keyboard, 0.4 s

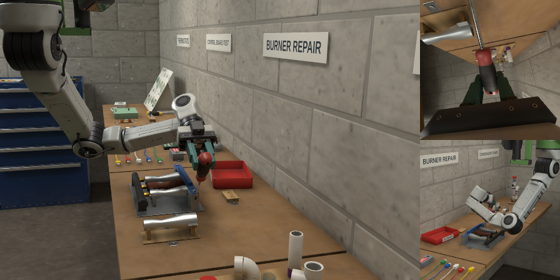R -14 307 1028, 23 46 -86, 97 -1 26, 33. Base. Camera 481, 0 23 97, 100 -1 0

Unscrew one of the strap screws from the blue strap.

> a3 r8 w12 i14 j4 x33
